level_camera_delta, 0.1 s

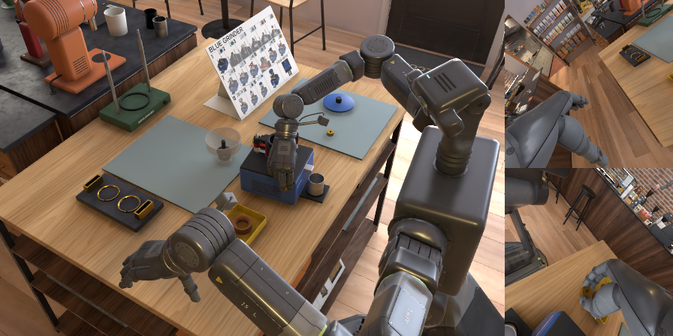R 78 997 1014, 0 100 0, -17 0 -99, 16, tips 16 33 124, 23 63 125, 6 64 125, -10 42 56, -22 42 51. L -169 733 497, 0 100 0, 90 0 -44, 96, tips 15 12 123, 21 -106 124, 4 -106 125, -13 -107 122, -28 -104 102. Base. Camera 1142, -2 68 73, 100 2 0

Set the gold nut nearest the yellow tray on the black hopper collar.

R496471517500453500486t501513496i499493498m500492497r500499501l501500500 L500500500
